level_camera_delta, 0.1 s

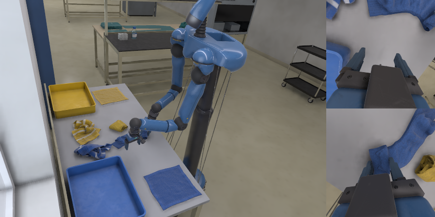R -15 1194 1490, -31 92 -25, -94 -33 -4, 49. L -90 1118 1250, -6 98 20, 81 -7 58, 86. Base. Camera 2045, 6 54 84, 99 -11 0

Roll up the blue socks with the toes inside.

R500502500500500500489 L500500500 B500500500
